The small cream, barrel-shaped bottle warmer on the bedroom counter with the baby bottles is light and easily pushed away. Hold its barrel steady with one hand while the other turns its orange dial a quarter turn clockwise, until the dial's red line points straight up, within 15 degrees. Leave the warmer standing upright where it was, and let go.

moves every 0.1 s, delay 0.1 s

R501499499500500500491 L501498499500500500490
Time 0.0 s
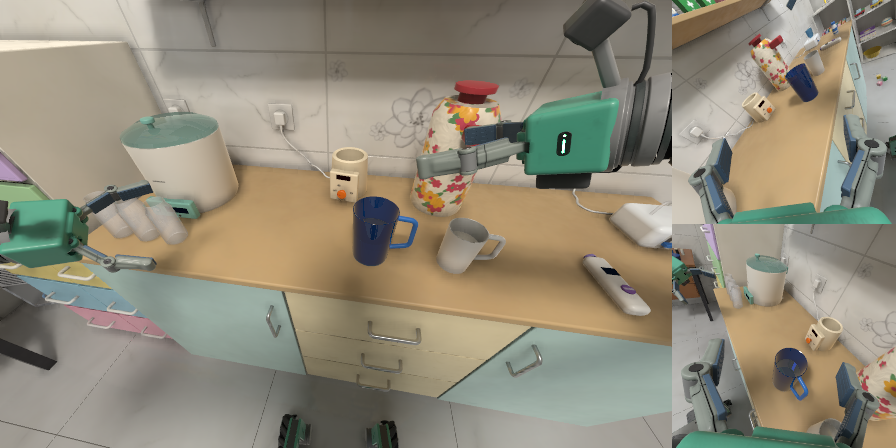C542 R534529317434542563570503572116e651519262 L429557315586522546535538414116e339559219

R501500505500501500500 L504500503498499499500
R500503514499502499481 L508502508495497498479
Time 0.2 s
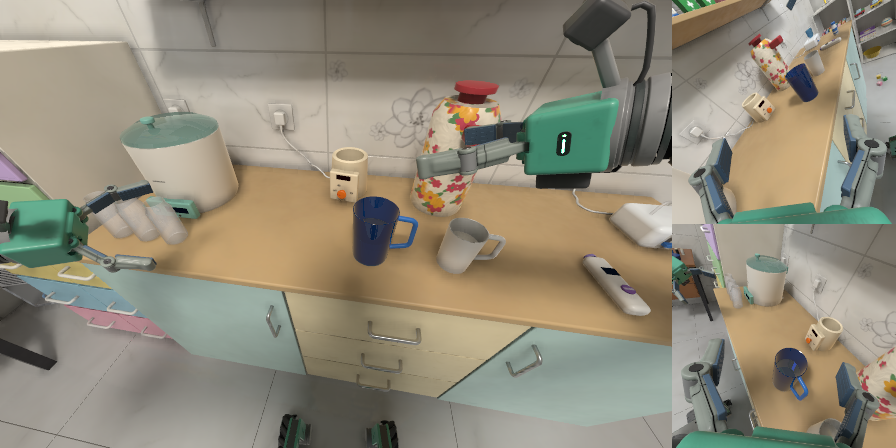C542 R534529317434542563570503571116e651519262 L429557315586522546536537414116e339559219

R499506526499504498500 L514506516491495496500
R498508536498505498486 L519508523488493493490
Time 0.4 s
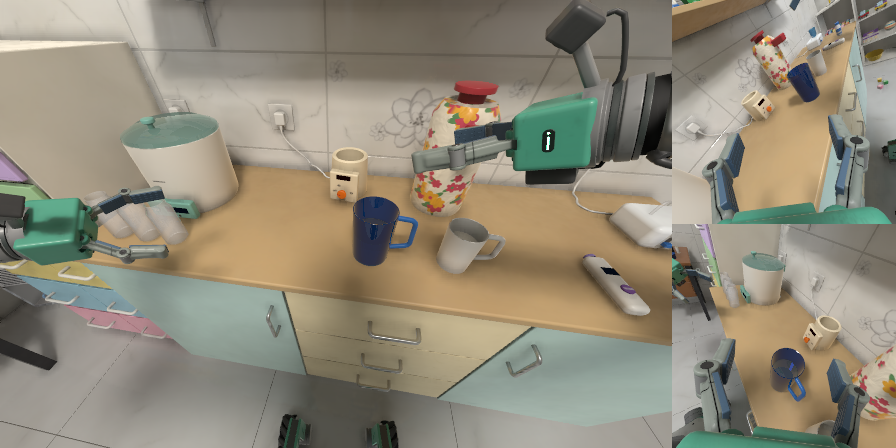C542 R534530322436543564571503570097e650519263 L432558318585523547539532414095e339556222

R498510541498506498500 L521509526486492492500
R499511543498507497491 L522510526485492492489
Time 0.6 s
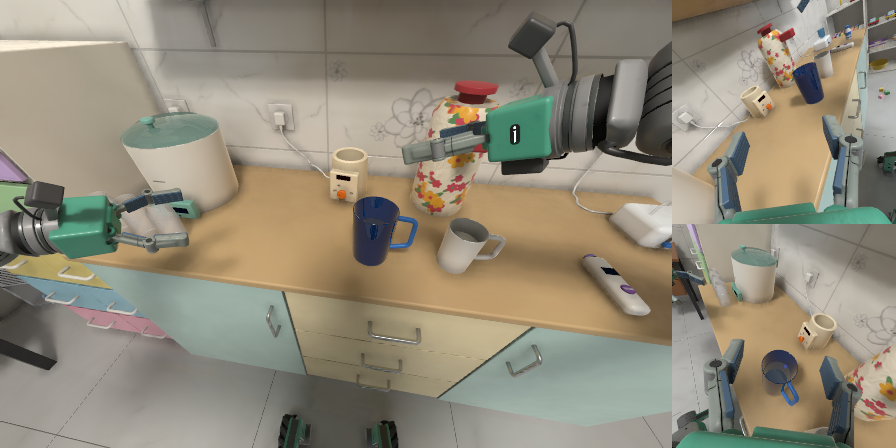C542 R533533330439545565574503567087e647518268 L436560323584523549545521413085e337549229

R499511542498507497500e482502525 L522510526485492493500
R498510542498506498490 L522510527485492493490
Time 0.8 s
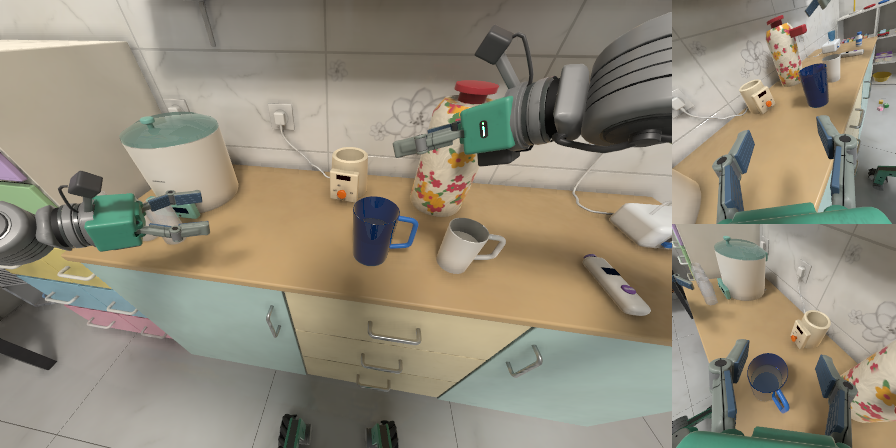C542 R533535340444548567578502563079e643517273 L441563329583524551551508414075e338541238

R498510542498506498500 L523510527485492493500
R498511542499507497491 L523510526485492492489
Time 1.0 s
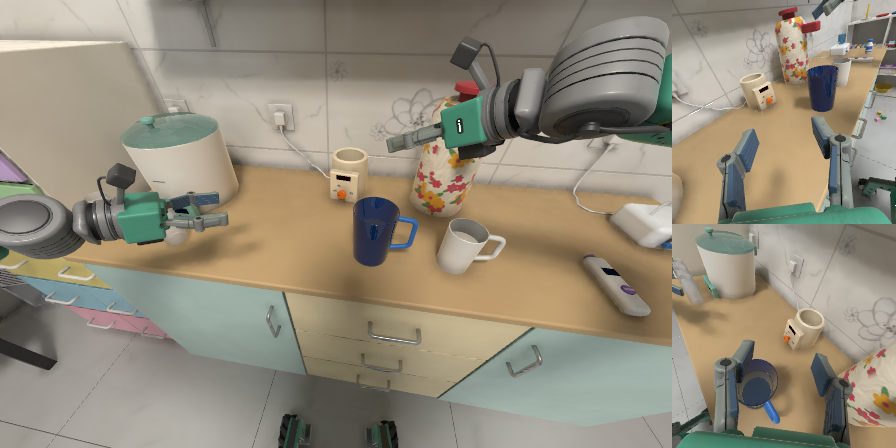C542 R532538349448550569580502560069e639518278 L445566335581525553556496417065e340533248

R498511541499507497500 L523509525485491492500
R498512541498507497490 L523510525485491492489
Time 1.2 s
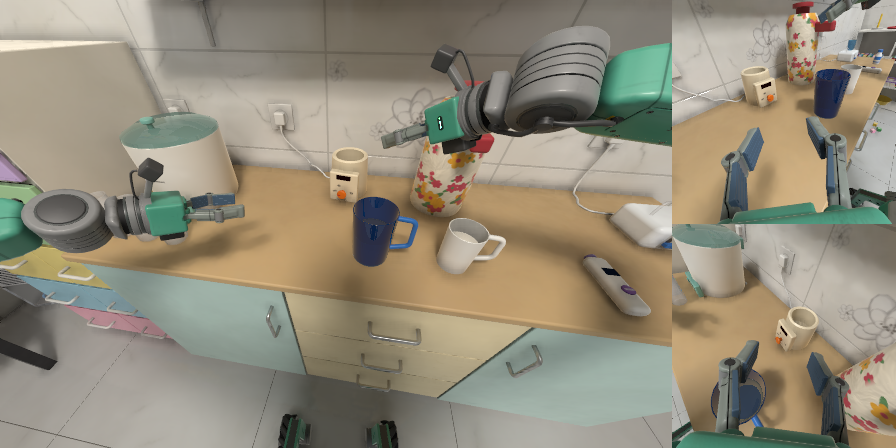C542 R531541359452552571583500556060e635518283 L450568341579527555560483422054e343530258

R498512541498506498500e475505522 L523509526485492493500
R498513541498506498500e474508522 L522510526485492493500
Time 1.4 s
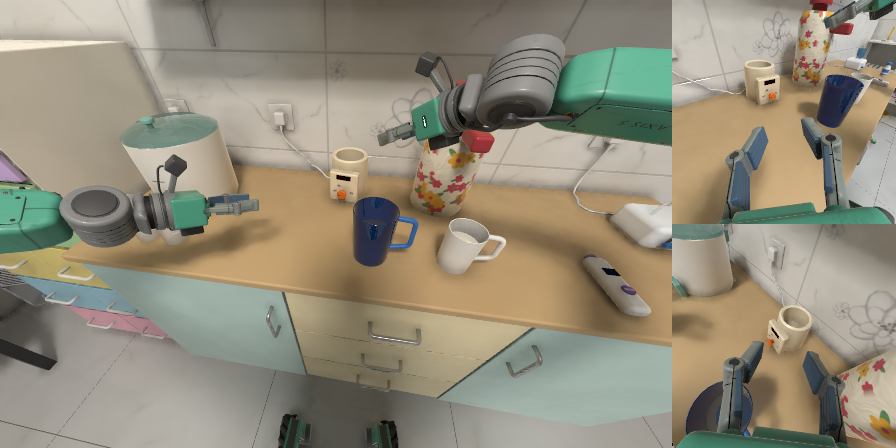C542 R531544368457555572586500552050e630518287 L455571347577529557563471428044e347527267

R498514541498507497500 L523510525485491492500
R497515540499507497500 L523511524485491492500
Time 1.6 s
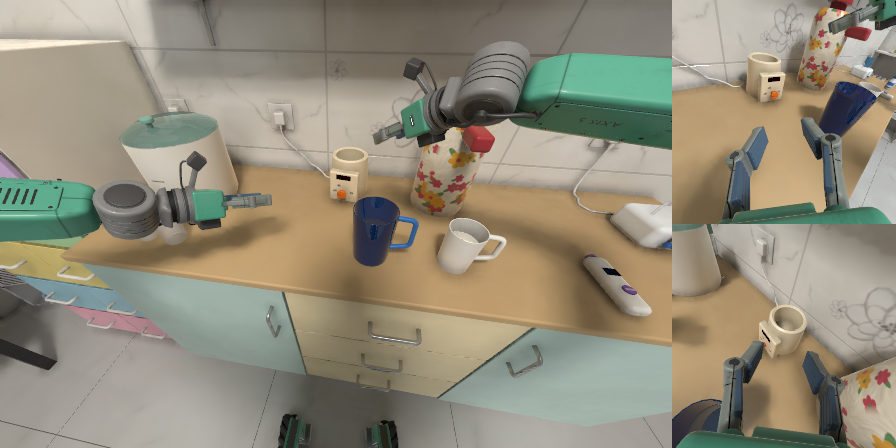C542 R530547377461557572588499548050e624519292 L460573353576531558565459436044e352525275

R496516539499506498500 L523511524486492493500
R497517539498506498500 L524511524486492493497
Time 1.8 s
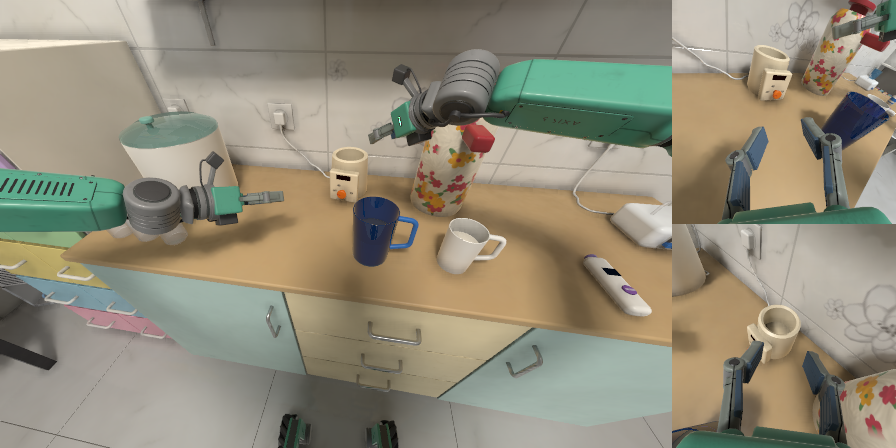C542 R529551386466559574590498543050e618520296 L465576358574533559566448446044e358525283

R496519538498507497500 L524511523485492492500
R496521537499507497500 L524511522485492492500
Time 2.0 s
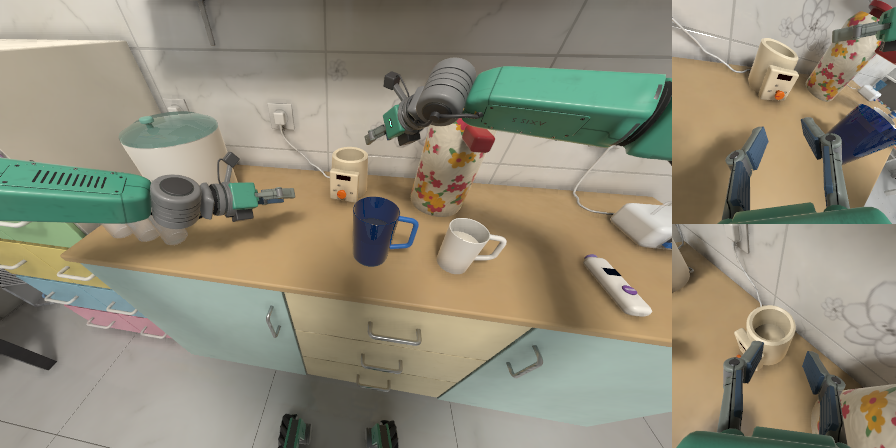C542 R528555395470561574592497539050e611521300 L470579364572536559566439456044e363525289

R495522532499506497500 L523511520486492493500
R496521526499505498500 L521509518488493494500e525509521
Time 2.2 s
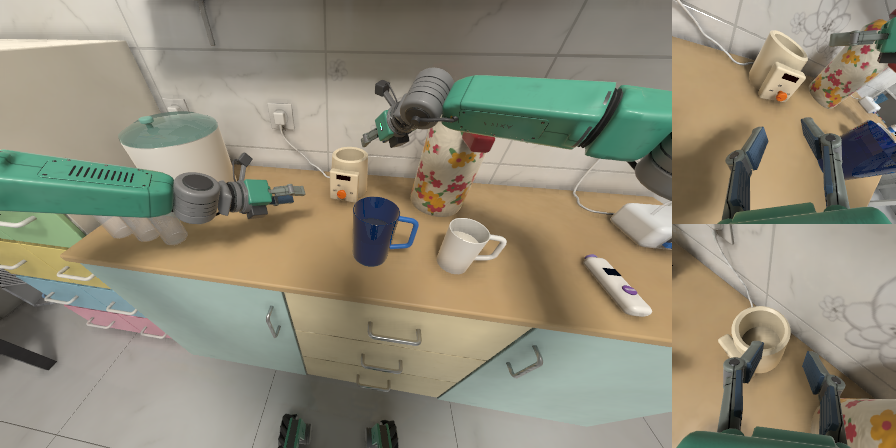C542 R527561403476563574594495535050e604523303 L475582369571538559564431467041e369526295

R497517518499504499500 L516507513491495496500
R498511511500503499500 L511504507494497497500
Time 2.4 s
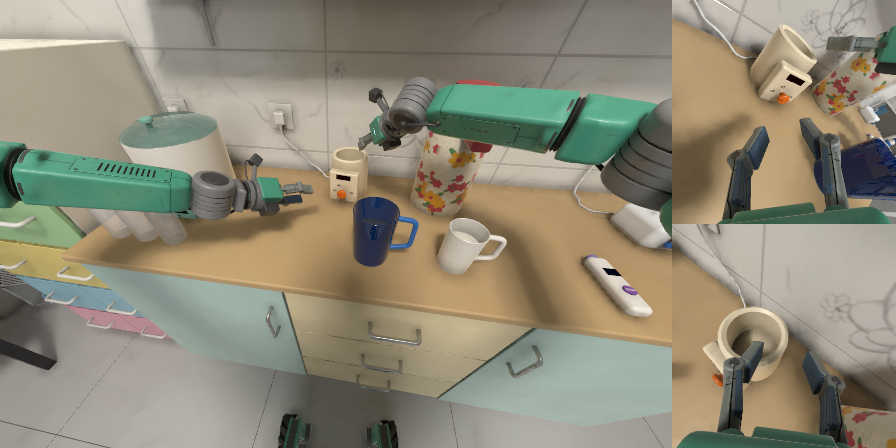C542 R526566409479564574595494532050e597526306 L479584373570540559563425477041e375527299

R499505504 L506500503
R500500500500501500500 L502499500
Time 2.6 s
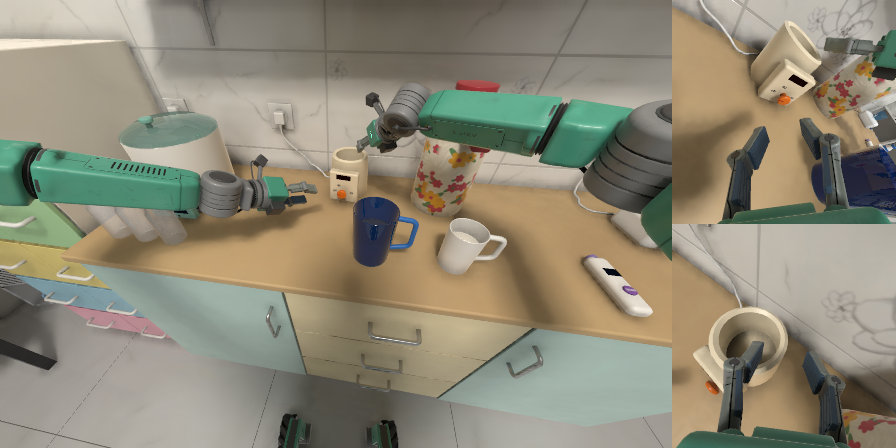C542 R525568411481564574595493530050e593527307 L481585374570541559561424481041e377528301

L501498499500499500500
hold
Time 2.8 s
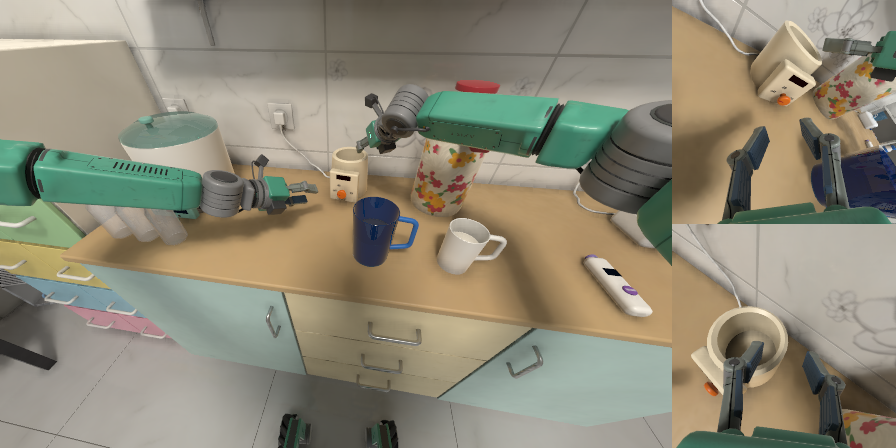C542 R525568411481564574595494530050e592528307 L481586374570541559561424481041e378528301

hold
hold
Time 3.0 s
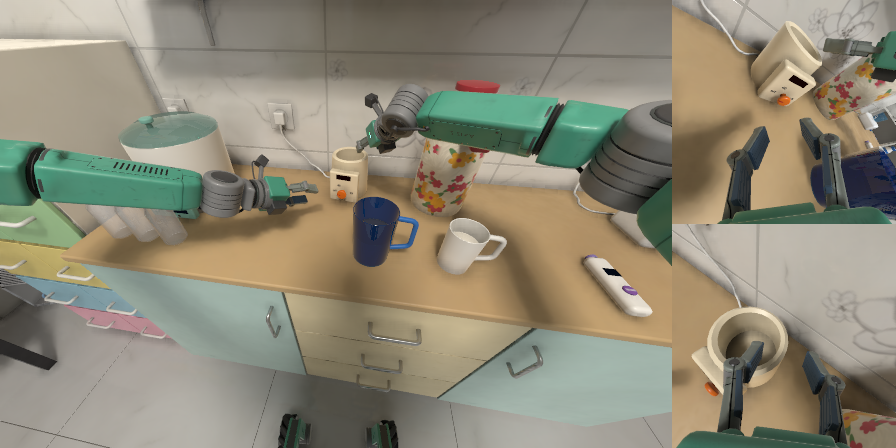C542 R525568411481564574595494530050e592528307 L482585374569541559562423481041e378528301

hold
R502497498 L501497498
R502497497
R502497497
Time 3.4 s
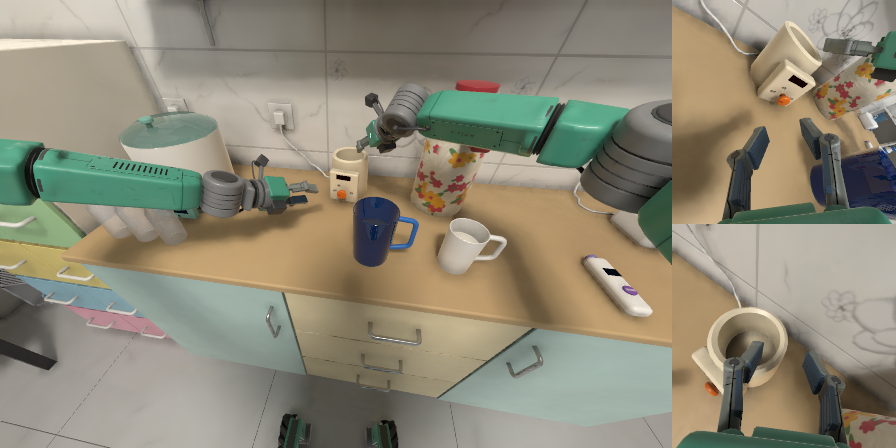C542 R525568411481564574595494529050e592528307 L482585374569541559561423481041e378528301

hold
hold
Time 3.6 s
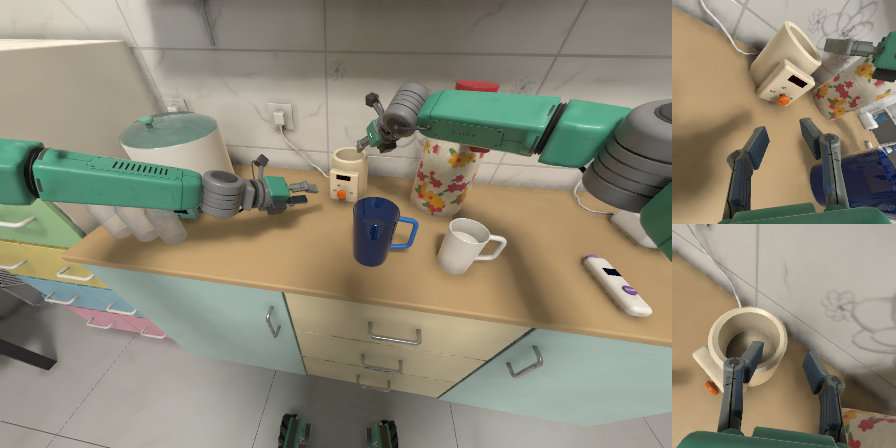C542 R525568411481564574595494529050e593527307 L482585374569541559562423481041e378528301

R499510507 L512505508e512511509
R497521514 L523513518e524520517
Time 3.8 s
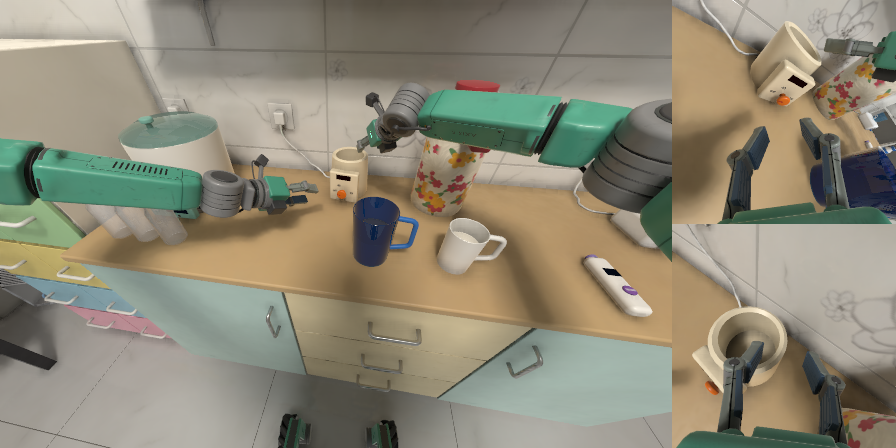C542 R525568411481564574595494529050e593527307 L482585375569541559562423481041e378528302

R496526517 L530519524500501500500
R497521516 L530517524
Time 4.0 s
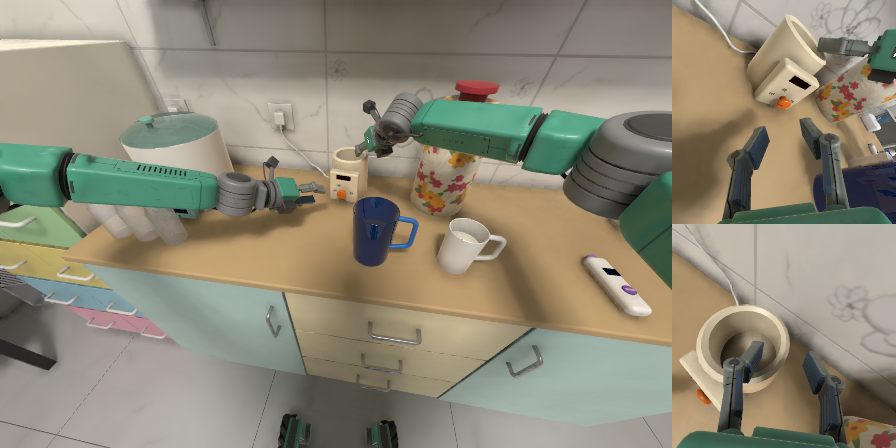C542 R524574415481565574595494530050e589531308 L488589380569541559562423481041e383532305

R498515509501500500500 L524512516
R499508504 L515506509
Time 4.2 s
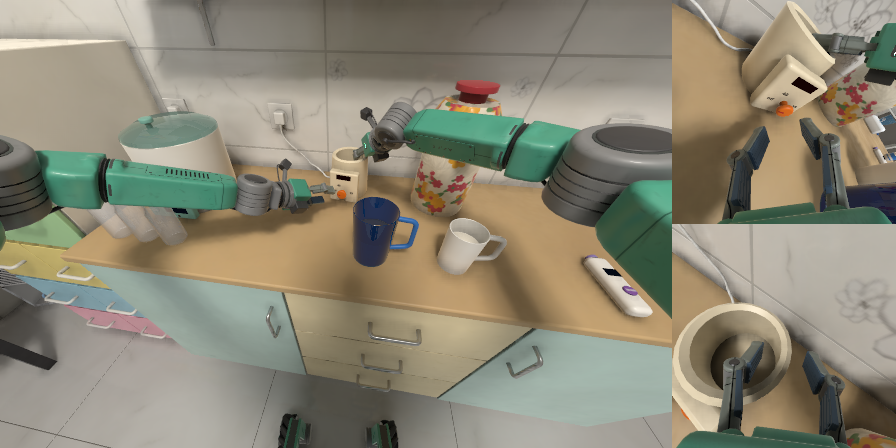C542 R523579419481565574595494530050e584534309 L494593385570541558561423481041e390536309

R499502501 L507502503
hold
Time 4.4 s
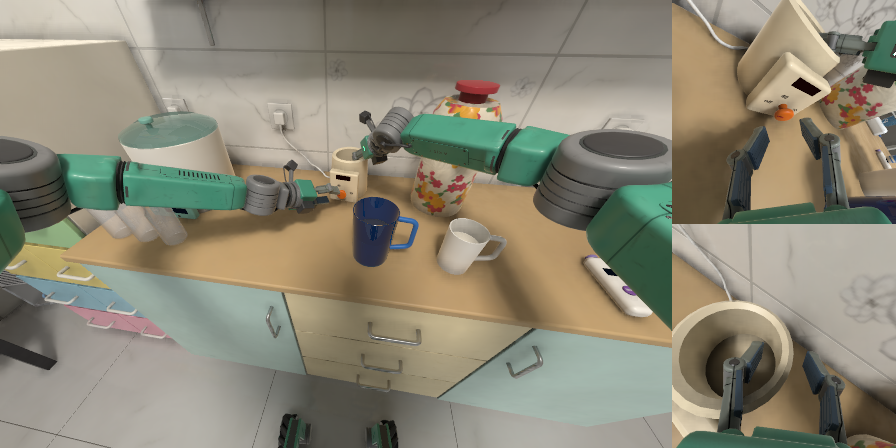C542 R523581420481564574595494530050e582536309 L496595386570541559561423481041e393538310

hold
R501498498500500500460 L501498499
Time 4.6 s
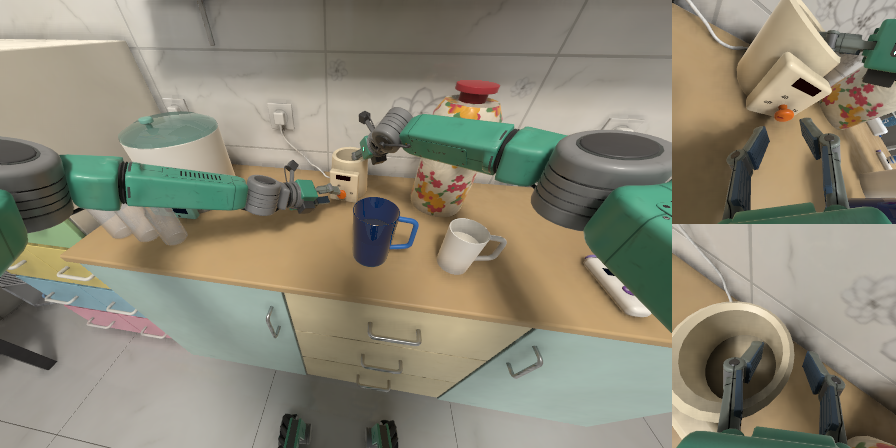C542 R523581420481564574595494530050e582536310 L496595386570541559561423481041e394538311

R502498498500500500460
R501498498500500500460
hold
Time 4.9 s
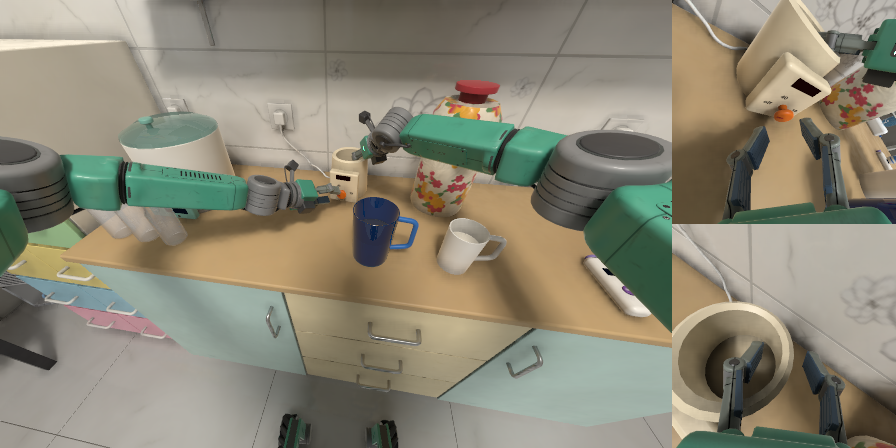C542 R523581420481564574595494530050e582536310 L497595387570541559561423481041e394538311

hold
hold
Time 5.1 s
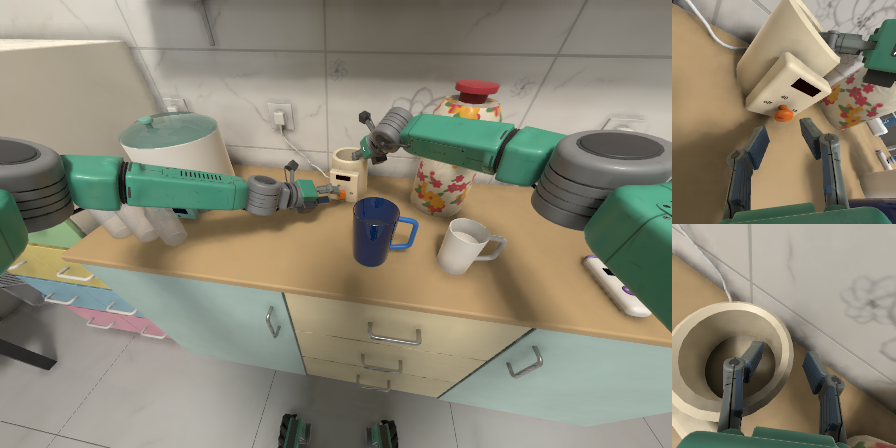C542 R523580420481564574595493530050e582536310 L497595387570541559561423481041e394538311

hold
hold
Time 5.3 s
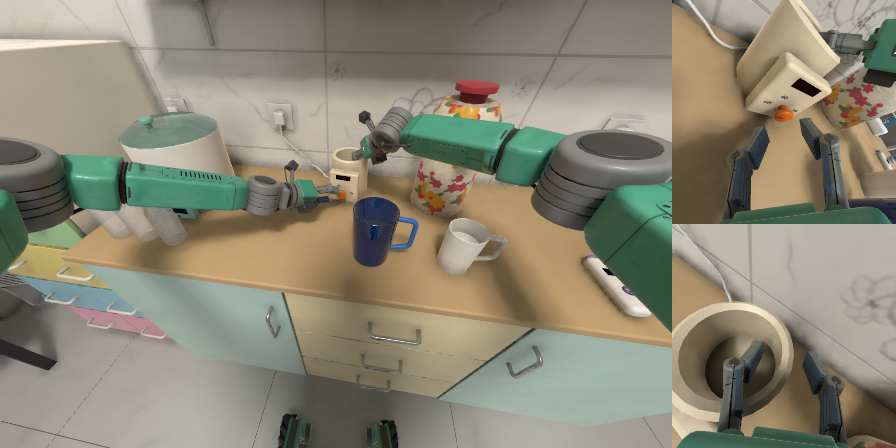C542 R523580420481564574595493530045e582536310 L497595387570541559561423481041e394538311

R501499498501500500473
hold
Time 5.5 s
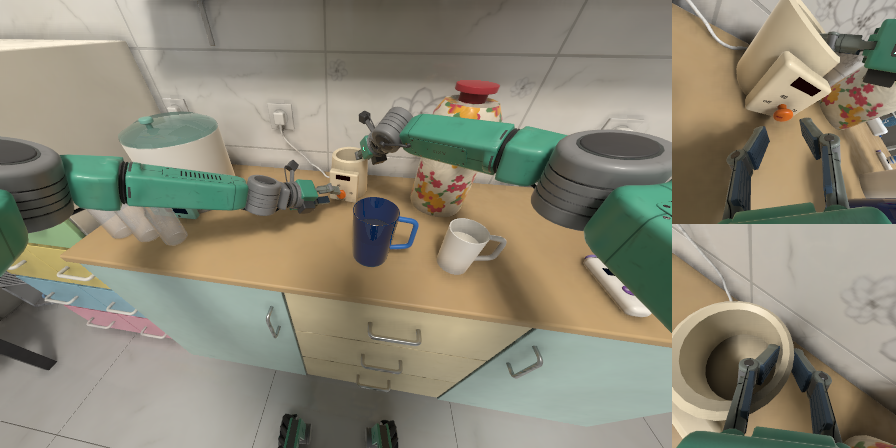C542 R523580420481564574595493530014e582536310 L497595387570541559561423481041e394538311

hold
R501499498500500501494
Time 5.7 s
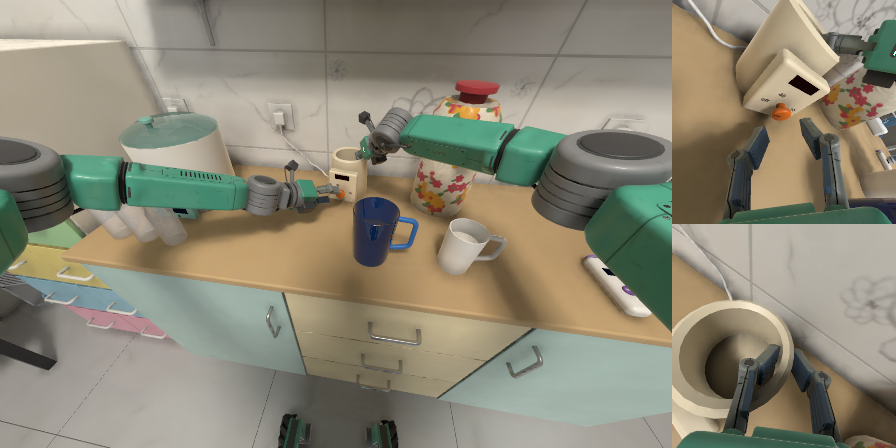C542 R523580420482564575595492530013e582536310 L497595387570541559561423481041e394538311

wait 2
L507502505500501500500
L513506512500502500500
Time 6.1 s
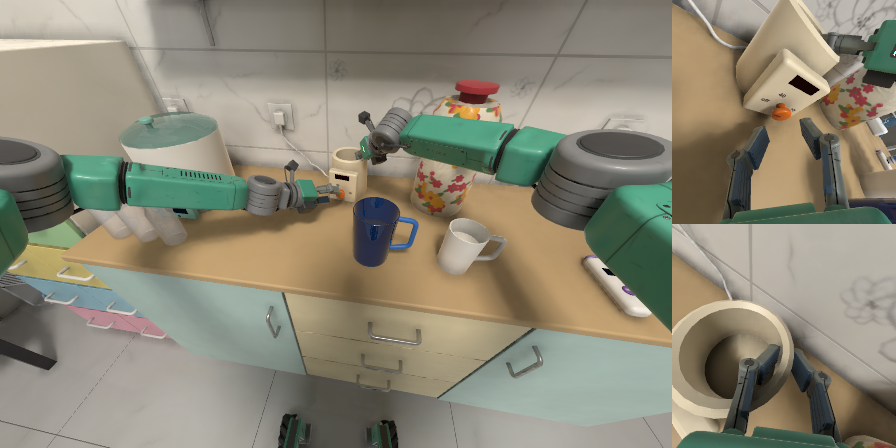C542 R523580420482564575595492530013e582536310 L497595387570541559561423481041e394538311

L515508514500502500500
L513507512500502500500
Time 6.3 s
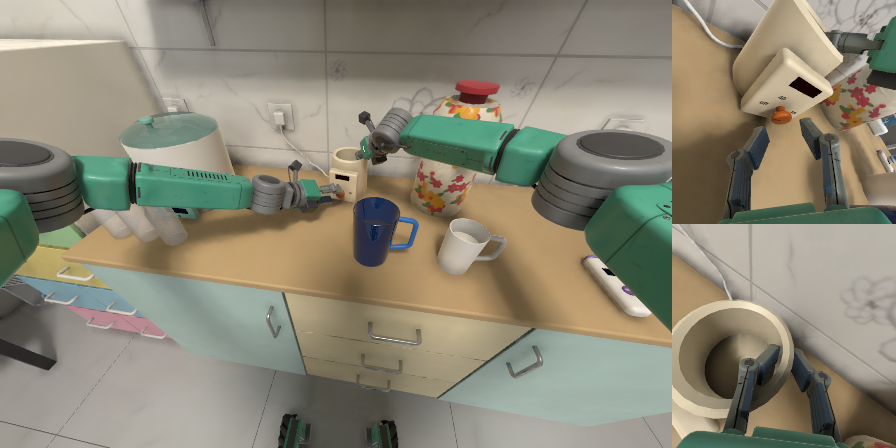C542 R523580420482564575595492530013e582536310 L499597389571541558561423480041e398540312

L509504508
L506502504
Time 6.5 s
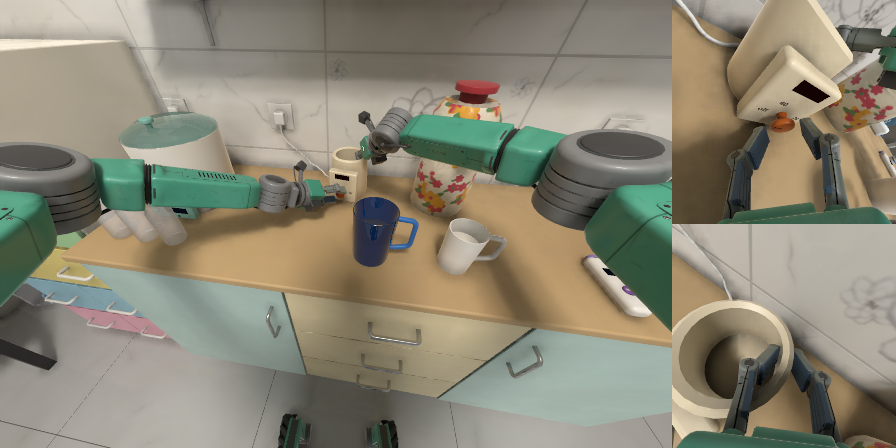C542 R523580420482564575595492530013e582536310 L502598392572541556560423479041e402542313

L504500501
hold
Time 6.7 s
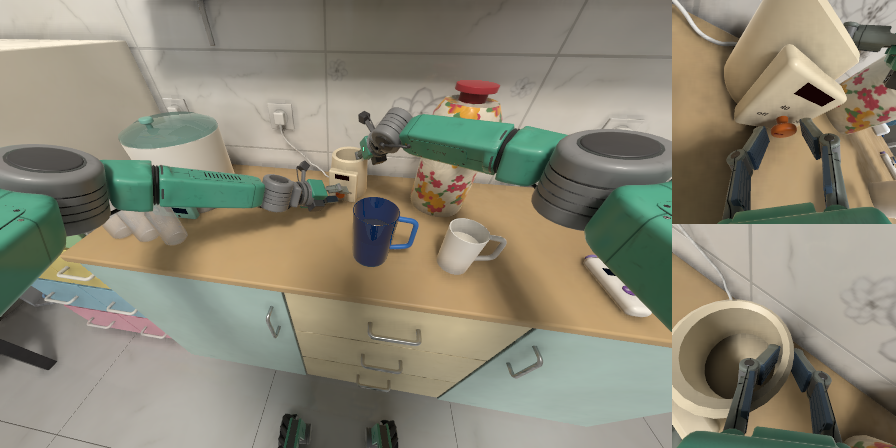C542 R523580420482564575595492530013e582536310 L503599394572541556560423479041e404543314

hold
L500498499500500500460
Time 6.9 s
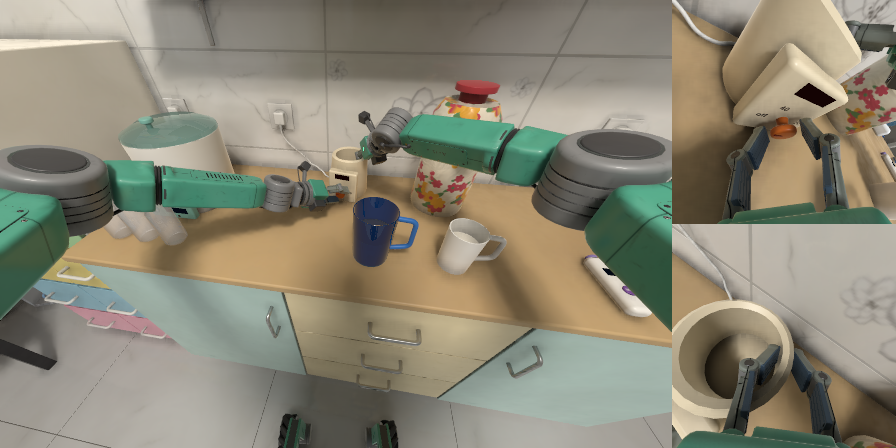C542 R523580420482564575595492530013e582536310 L503600394572541556560423479041e404543314

hold
hold
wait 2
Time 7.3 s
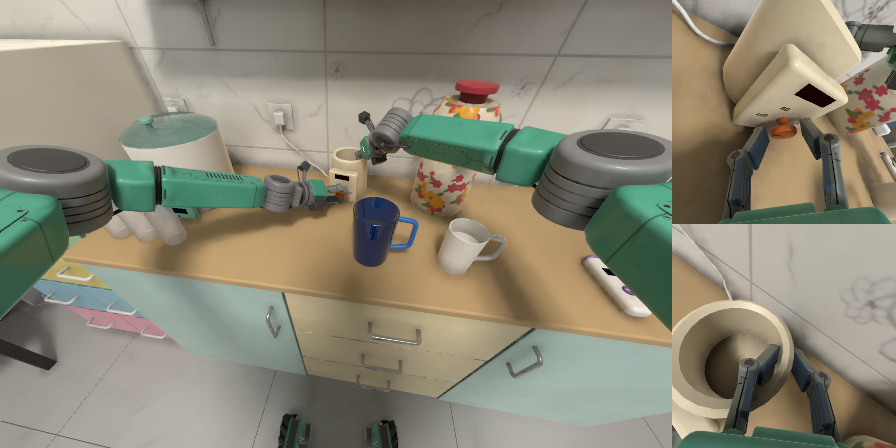C542 R523580420482564575595492530013e582536310 L503600394572541556560423479038e404543314

hold
L501498499500500502500
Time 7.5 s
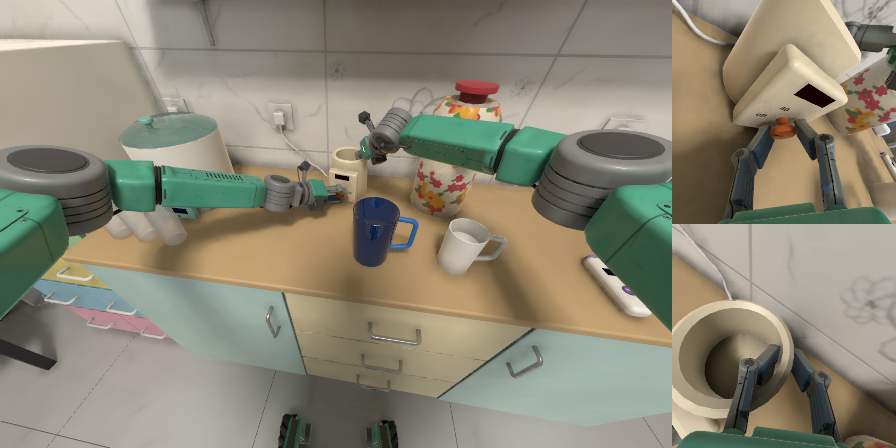C542 R523580420482564575595492529013e582536310 L503599394572541556560423479028e404543314

L501498498502500507500
L501499498505500513500
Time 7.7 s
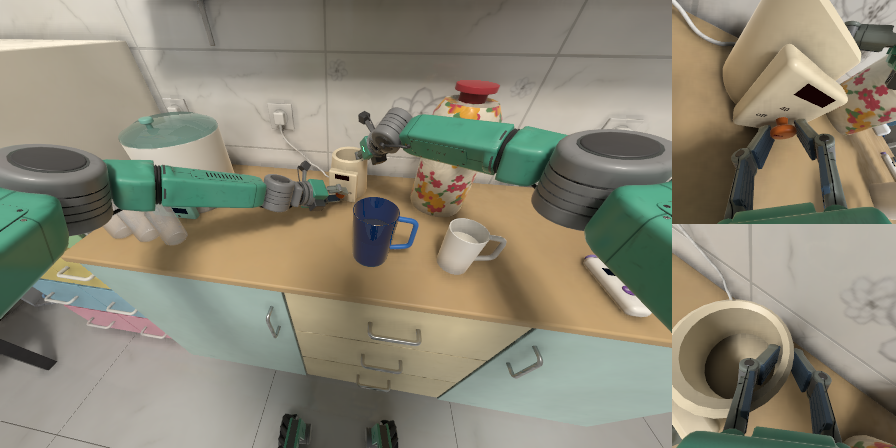C542 R523580420482564575595492530013e582536310 L504599394571542556561424479028e405542314

L501499499506500517500
L501498499506500518500
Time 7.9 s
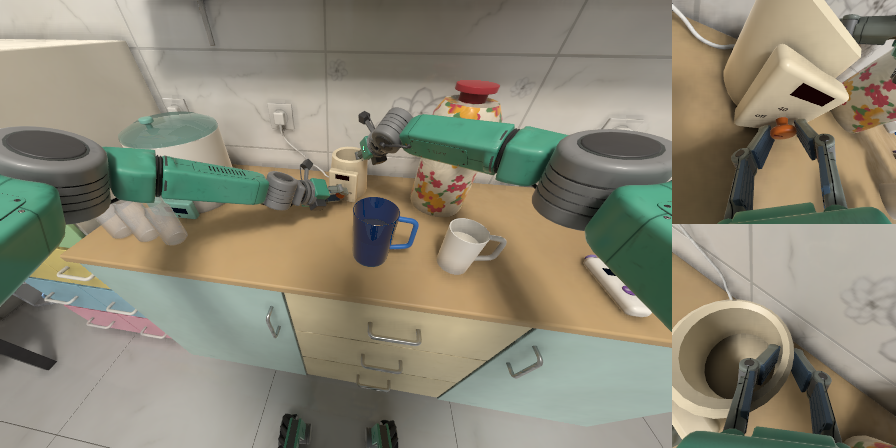C542 R523580420482564575595492530013e582536310 L504599394567546558568430477028e408535315

L501498499507500518500
L501499499507501518500
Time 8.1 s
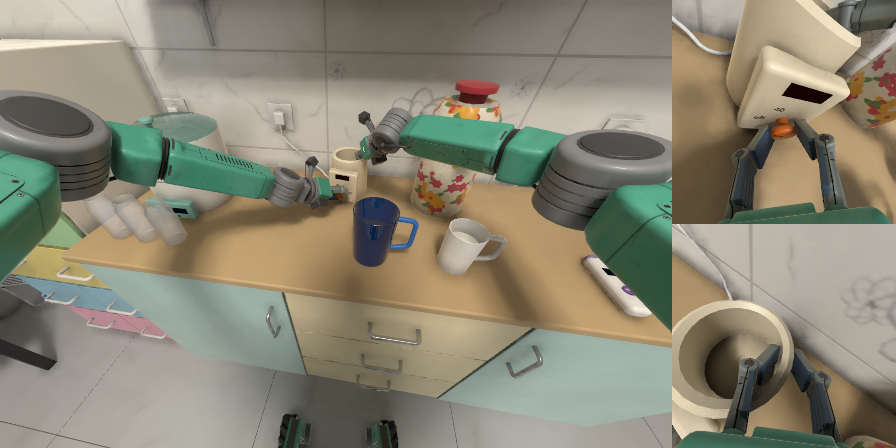C542 R523581420482564575595492530013e582536310 L504599394560553560577441474028e414526315

L501499499506501518500
L501499499506501518500
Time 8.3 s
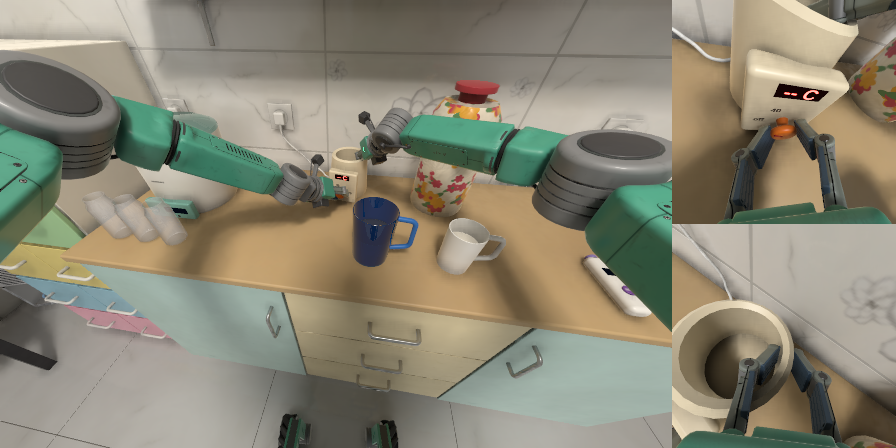C542 R523580420482564575595493530013e582536310 L503599394553557563584454472028e422518315

L501499499507501518500e553475488
L500499499507501518500
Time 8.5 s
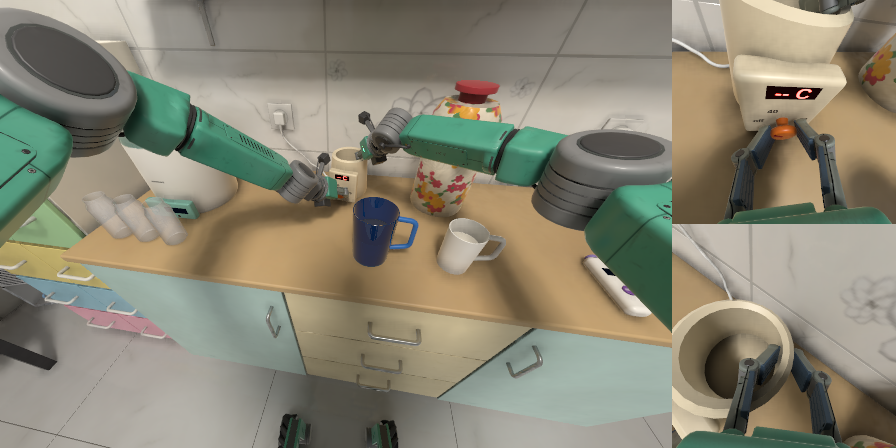C542 R523581420482564575595493530013e582536310 L503599394545561565589467470028e432511313

L501499499505501515500e542490488
L501499499503500510513
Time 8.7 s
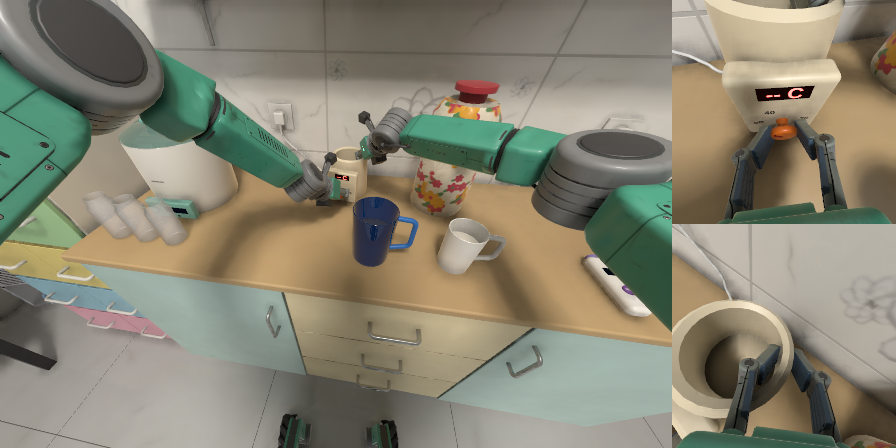C542 R523580420482564575595493529013e582536310 L503599394536563569593481468028e444505309

L500499499502500505500
hold
